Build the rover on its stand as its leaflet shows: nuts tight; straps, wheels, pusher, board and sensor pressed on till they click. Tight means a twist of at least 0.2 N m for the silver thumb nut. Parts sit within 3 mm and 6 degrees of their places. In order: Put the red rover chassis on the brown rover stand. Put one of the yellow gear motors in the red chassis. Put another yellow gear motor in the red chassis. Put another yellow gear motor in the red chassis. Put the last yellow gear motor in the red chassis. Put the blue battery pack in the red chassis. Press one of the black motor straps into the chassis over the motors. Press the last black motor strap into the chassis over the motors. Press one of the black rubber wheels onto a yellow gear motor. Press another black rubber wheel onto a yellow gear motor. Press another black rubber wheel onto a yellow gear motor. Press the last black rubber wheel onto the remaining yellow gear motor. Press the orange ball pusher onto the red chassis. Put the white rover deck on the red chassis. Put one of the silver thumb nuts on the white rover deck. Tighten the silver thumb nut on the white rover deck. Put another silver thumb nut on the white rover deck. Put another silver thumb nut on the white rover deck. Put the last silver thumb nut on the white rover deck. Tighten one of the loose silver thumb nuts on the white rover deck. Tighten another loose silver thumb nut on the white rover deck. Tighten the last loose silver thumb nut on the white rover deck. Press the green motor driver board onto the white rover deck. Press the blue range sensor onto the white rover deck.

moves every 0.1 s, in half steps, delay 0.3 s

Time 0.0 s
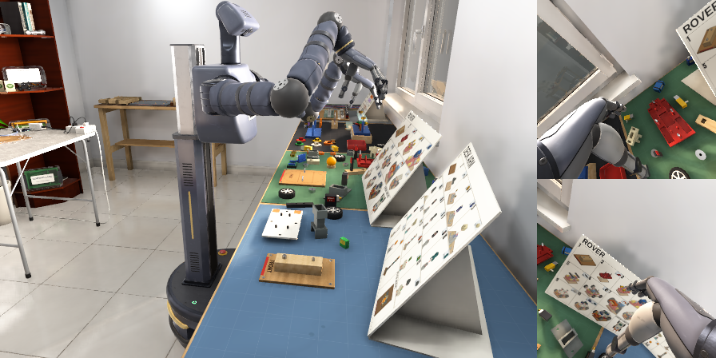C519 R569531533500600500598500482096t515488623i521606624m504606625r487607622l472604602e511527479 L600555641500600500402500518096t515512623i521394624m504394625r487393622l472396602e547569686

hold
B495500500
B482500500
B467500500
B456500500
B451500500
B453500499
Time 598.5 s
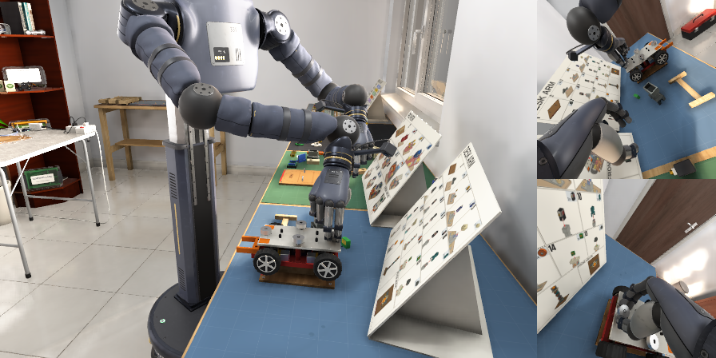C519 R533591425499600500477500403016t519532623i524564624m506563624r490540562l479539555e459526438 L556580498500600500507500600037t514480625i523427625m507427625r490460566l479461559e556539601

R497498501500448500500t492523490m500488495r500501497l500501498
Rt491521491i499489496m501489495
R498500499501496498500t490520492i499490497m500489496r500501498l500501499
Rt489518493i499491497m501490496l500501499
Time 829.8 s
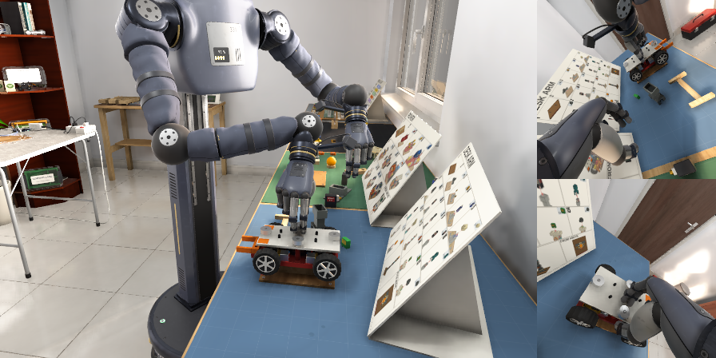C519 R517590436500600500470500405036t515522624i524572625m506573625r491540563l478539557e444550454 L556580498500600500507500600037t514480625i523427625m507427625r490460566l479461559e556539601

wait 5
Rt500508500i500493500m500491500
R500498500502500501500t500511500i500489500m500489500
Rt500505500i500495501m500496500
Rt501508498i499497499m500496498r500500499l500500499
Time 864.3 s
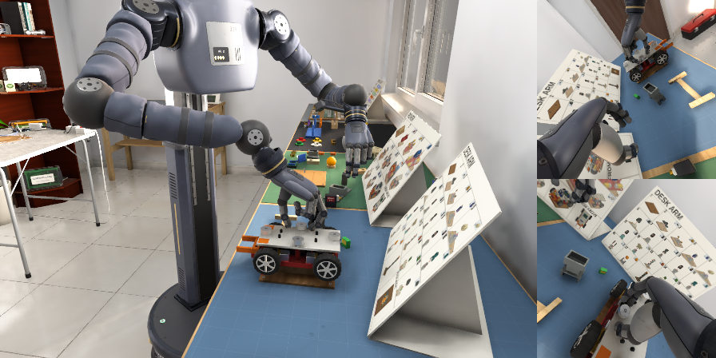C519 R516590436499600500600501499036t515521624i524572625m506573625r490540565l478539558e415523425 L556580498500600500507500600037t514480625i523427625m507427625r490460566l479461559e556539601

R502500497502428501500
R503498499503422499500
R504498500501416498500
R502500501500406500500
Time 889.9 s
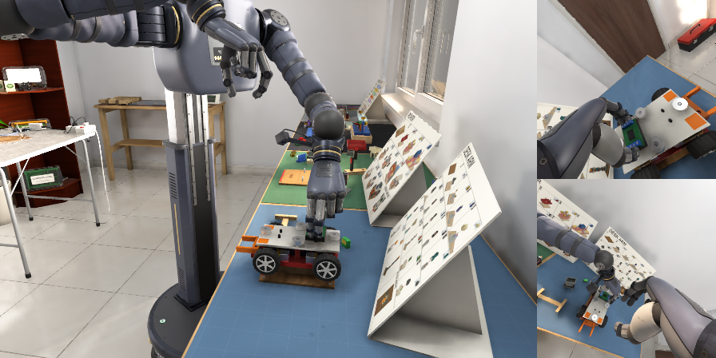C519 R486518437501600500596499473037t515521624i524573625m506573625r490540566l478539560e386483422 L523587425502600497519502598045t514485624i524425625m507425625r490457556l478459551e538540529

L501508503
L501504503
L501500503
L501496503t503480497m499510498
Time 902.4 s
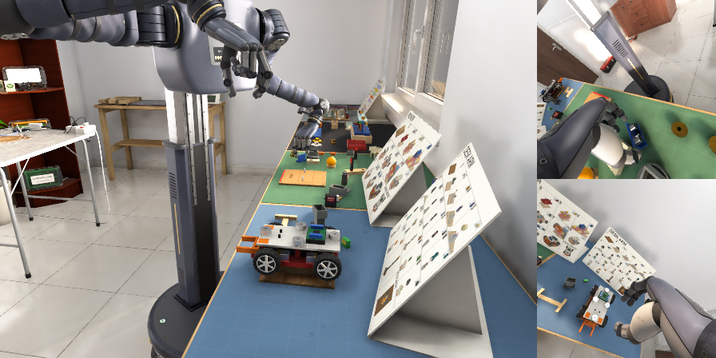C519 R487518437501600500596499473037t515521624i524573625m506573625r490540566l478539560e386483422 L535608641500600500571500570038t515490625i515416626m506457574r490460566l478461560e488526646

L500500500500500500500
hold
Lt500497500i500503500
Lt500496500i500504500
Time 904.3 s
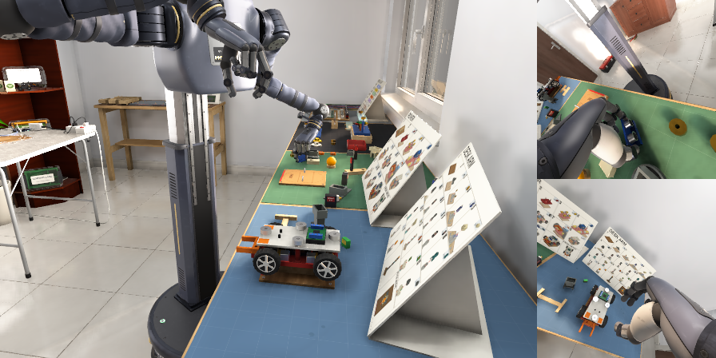C519 R487518437501600500596499473037t515521624i524573625m506573625r490540566l478539560e386483422 L535612641500600500571500570026t514482624i520426626m506456569r491460562l479461556e489527646

L500474500t510466490i498535487m500500497r499499498l500499498
L500462500
L500456500
L500460500i506533489m500499499r500499499l500499499
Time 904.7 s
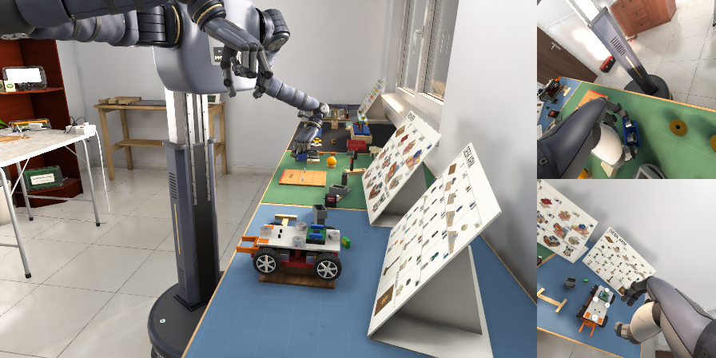C519 R487518437500600500596499473037t515521624i524573625m506573625r490540566l478539560e386483422 L535610641500600500571500570025t512481624i522426626m506456566r491460558l479460553e488526646

L500476500
hold
Lt500465489m500499500r500498499
hold
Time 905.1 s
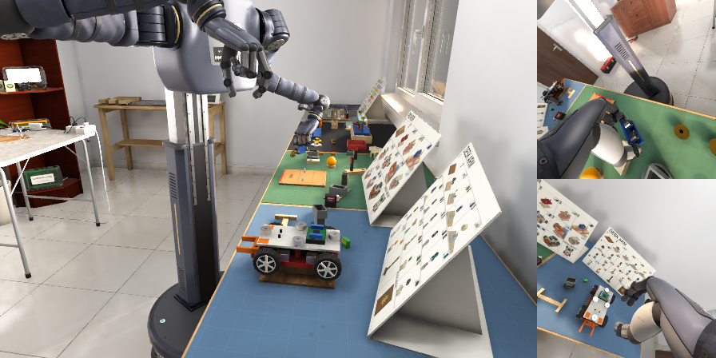C519 R486518437501600500596499473037t515521624i524573625m506573625r490540566l478539560e386483422 L535601641500600500571500570026t519483624i515427625m506456563r490459557l478459552e486522648

hold
hold
hold
hold
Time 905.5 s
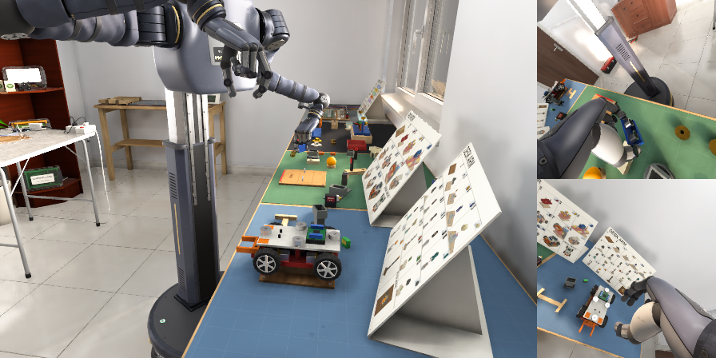C519 R487518437500600500596499473037t515521624i524573625m506573625r490540566l478539560e386483422 L535600641500600500571500570027t518482624i518426626m506455563r490457556l478458551e486522648

L509472496500498500500
L522446490500496500500
L540434477500494500500
L556434459500492500500
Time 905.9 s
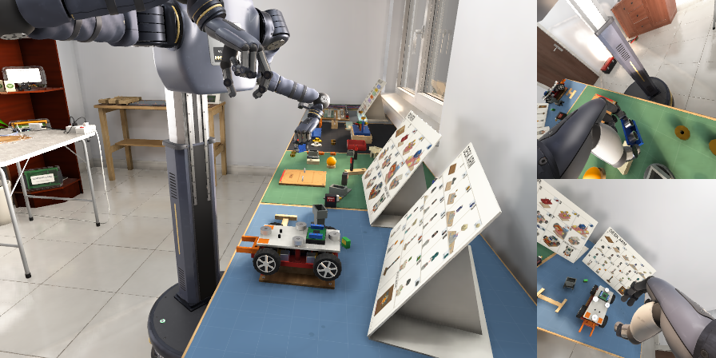C519 R487518437501600500596499473037t515521624i524573625m506573625r490540566l478539560e386483422 L535600641500600500571500570027t517482624i518426626m506455563r490457556l478458551e486522648

L568450443500490500500
L572468429500488500500
L568480420500486500500
L562486414498486499500
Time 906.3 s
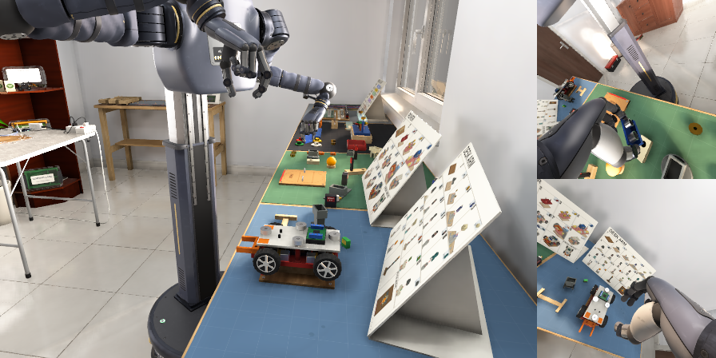C519 R486518437501600500596499473037t515521624i524573625m506573625r490540566l478539560e386483422 L545586634500600500567500574027t517482624i518426626m506455563r490457556l478458551e492520650

L548490407498486499500
L536492400500488500500
L526492396500488500500t504465489i502534488
L522492396498488499500
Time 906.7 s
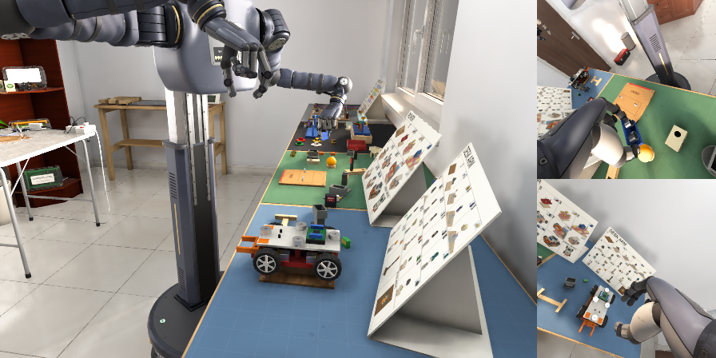C519 R487518437500600500596499473037t515521624i524573625m506573625r490540566l478539560e386483422 L558582619500600500561500580027t517482624i518426626m506455563r490457556l478458551e501524648

L515494395498488499500
L509494393498488499500
L505494393498488499500
L503496392497488501500
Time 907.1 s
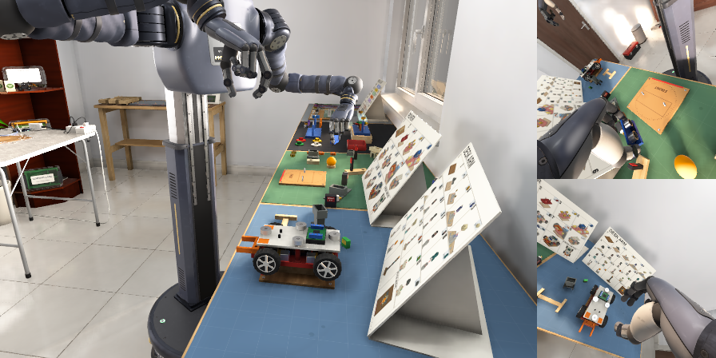C519 R487518437500600500596499473037t515521624i524573625m506573625r490540566l478539560e386483422 L565580596500600501553500585027t518482624i515426625m506455563r490457556l478458551e510530644

L499496391497490501500t500465489
L495496394498490499500
L488496397498490499500
L483498398498490499500
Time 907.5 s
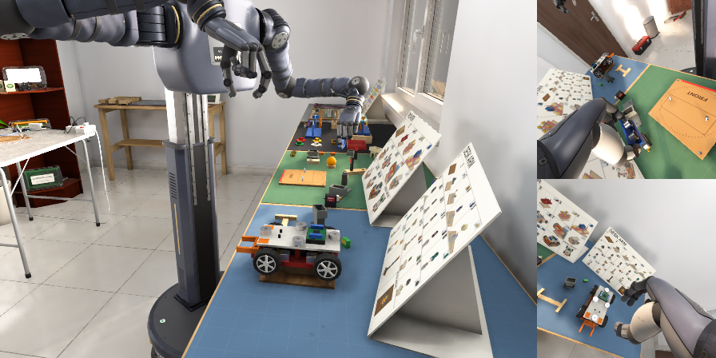C519 R486518437501600500596499473037t515521624i524573625m506573625r490540566l478539560e386483422 L566579573499600500545500589027t519483624i514426625m506455563r490457556l478458551e518535638

L479498400498492499500
L476498401498492499500e527534444
L474498404500492500500e523538439
L470496407500494500500t500465489e519536434
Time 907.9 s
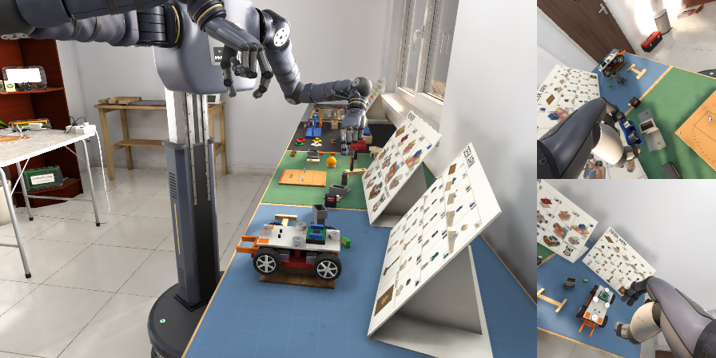C519 R487518437500600500596499473037t515521624i524573625m506573625r490540566l478539560e386483422 L564578550500600500538500592027t518483624i514426625m506455563r490457556l478458551e527541630

L469496408498494499500e515534434
L467498412497494501500e509534433
L465498415497494501500e503532429
L462498416498494499500e500530427
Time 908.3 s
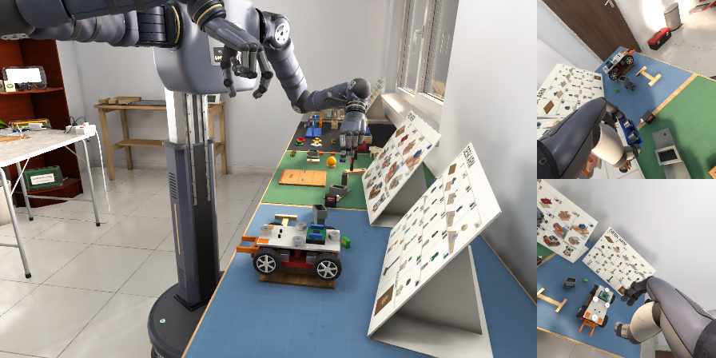C519 R487518437500600500596499473037t515521624i524573625m506573625r490540566l478539560e386483422 L557578526500600501533499594027t517482624i514426625m506455563r490457556l478458551e534550613

L461498418e498526426
L463498419500496500500e494522426
L462498420500496500500e491518427
L460498424500496500500t500465489e487516429
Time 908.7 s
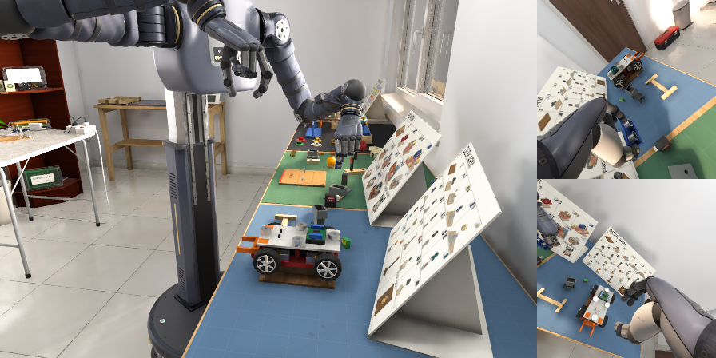C519 R487518437500600500596500473037t515521624i524573625m506573625r490540566l478539560e386483422 L550577507500600500529500596027t516482624i515426625m506455563r490457556l478458551e534556597

L459498426498496499500e486514431
L459498426498496499500e485512432
L458498427e482508433
L460498428500496500500e484502434
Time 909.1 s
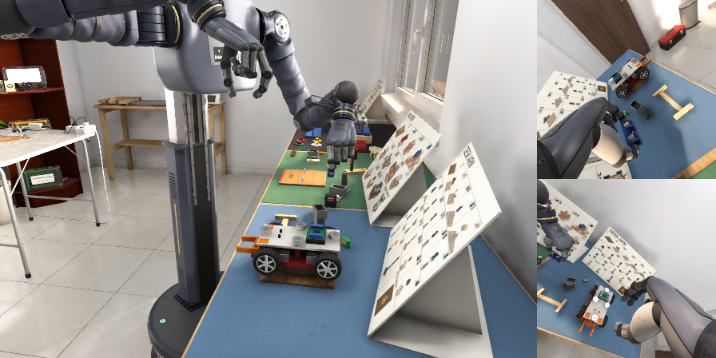C519 R487518437500600500596499473037t515521624i524573625m506573625r490540566l478539560e386483422 L541577490500600501526499597027t515482624i515426625m506455563r490457556l478458551e532560580

L460498428t504466490e502494443
L458498427497496501500e521484447
L460498428497496501500e528480447
L458498430500496500500e527476444
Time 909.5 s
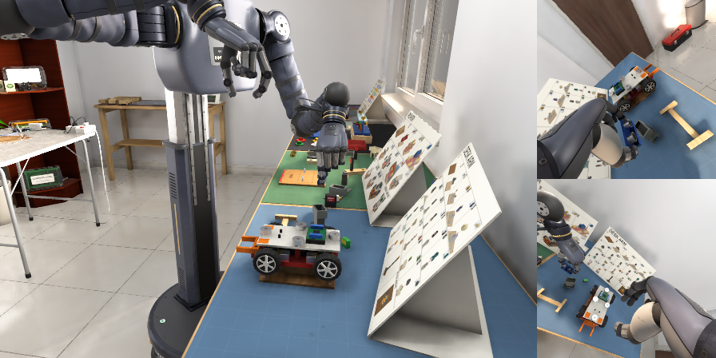C519 R486518437501600500596499473037t515521624i524573625m506573625r490540566l478539560e386483422 L532577474500600501523499597027t513482624i515426625m506455563r490457556l478458551e530560566

L458498430500496500500e525472440
L458498427t505465490e522468438
L458498427497496501500e508470437
L460498428e488476436
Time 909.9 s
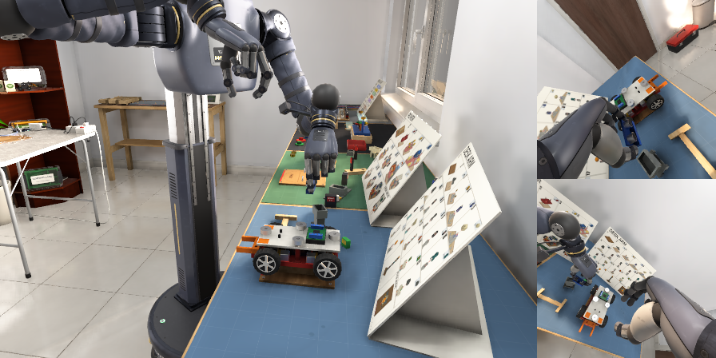C519 R487518437500600500596500473037t515521624i524573625m506573625r490540566l478539560e386483422 L523577458500600501521499598027t513482624i515426625m506455563r490457556l478458551e536555553

L458498430499496502500
L457500432e476476436
L462516439498498499500e493468446
L473532453498498499500e503468460
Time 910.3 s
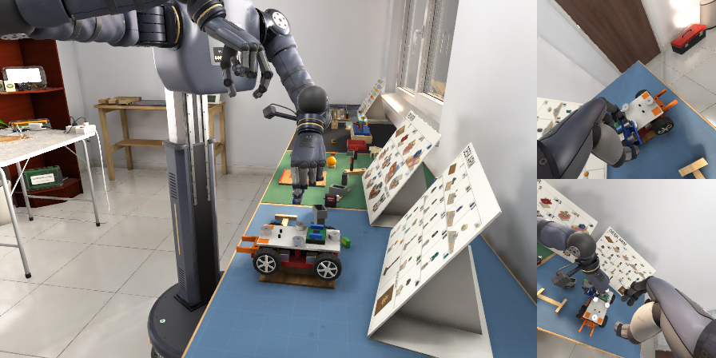C519 R487518437500600500596499473037t515521624i524573625m506573625r490540566l478539560e386483422 L513577442500600501518500598027t514483624i515426625m506455563r490457556l478458551e534549538

L486544473e510480480
L496544491e512490496
L502528501e508498502
L501508503e505500503
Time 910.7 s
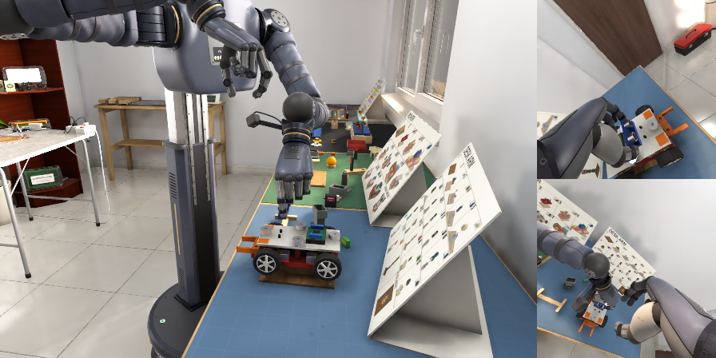C519 R486518437501600500596499473037t515521624i524573625m506573625r490540566l478539560e386483422 L506581429500600501517499599027t514483624i515426625m506455563r490457556l478458551e534543529

hold
hold
hold
hold
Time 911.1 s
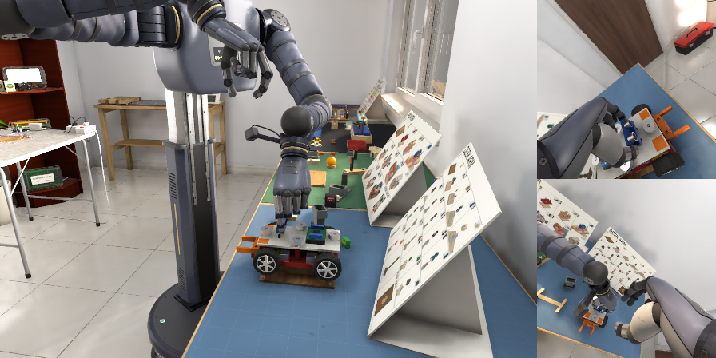C519 R487518437500600500596499473037t515521624i524573625m506573625r490540566l478539560e386483422 L506586429500600500516500599027t514483624i515426625m506455563r490457556l478458551e535542529

hold
L500502500501498503500t505465489
L498502499501496506500e507494497
L498502499501496506500
L500502500501498506500e511490497
Le508492498
